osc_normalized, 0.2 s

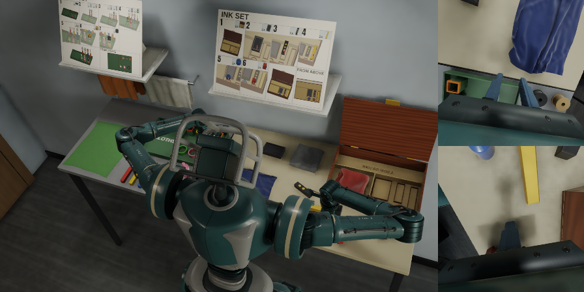R 313 -256 16, 0 1 -100, 100 -1 0, 0. L 454 259 92, -1 -21 -98, -100 0 1, 36. Base. Camera -568 -419 1512, 56 36 -75, 39 -91 -15

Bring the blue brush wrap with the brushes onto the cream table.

[-0.001, -0.065, -0.002, 0.000, 0.000, 0.000, 1.00, 0.000, 0.000, 0.000, 0.000, 0.000, 0.000, 0.35, 0.000, 0.000, 0.000]
